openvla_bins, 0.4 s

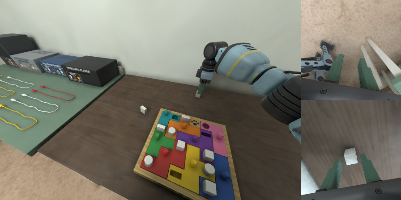R 286 -60 577, 0 76 65, -40 60 -70, 39. L -504 263 101, 1 76 65, -31 -62 72, 31. Base. Head -3 40. Camera 378, 0 -76 -65

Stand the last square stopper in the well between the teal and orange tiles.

128 139 137 128 128 128 90 128 128 128 128 128 128 71 128 128 128 128 128
